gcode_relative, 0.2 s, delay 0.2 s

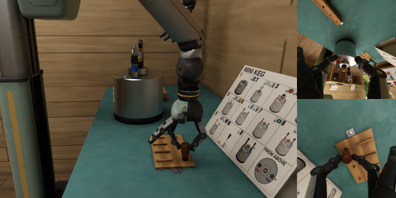R 514 -394 58, 0 1 -100, -94 33 0, 23, tips 0 -21 145, 23 102 129, 0 20 147, -23 103 129. L 605 253 347, -31 -32 -89, 71 -70 0, 42, tips 0 31 145, 23 -102 129, 0 -29 147, -23 -101 131. Base. Camera 355 -1030 388, 7 96 -28, 100 -7 0

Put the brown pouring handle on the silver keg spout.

T1 G91 G1 X0.0 Y0.0 Z0.0 A0.0 B0.0 C0.0 S4.8
T1 M100 (thumb) 0.0 11.6 -4.1
T1 M100 (index) 0.0 -4.0 4.0
T1 M100 (middle) 0.0 -15.7 -7.2
T1 M100 (ring) 0.0 -4.0 3.0
T2 G91 G1 X0.0 Y0.0 Z0.0 A0.0 B0.0 C0.0 S42.6
